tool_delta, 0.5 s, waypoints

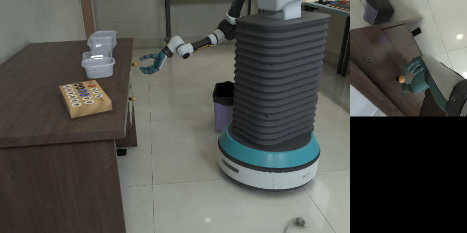R -200 509 1794, -94 0 -35, -9 97 24, 43, tips 15 18 124, 21 76 125, 4 76 126, -12 77 122, -27 79 109. Base. Camera 1141, -1 42 91, 100 3 0

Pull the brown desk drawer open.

R500498542500501501499t500500500i500500500m500500500r500500500l500500500
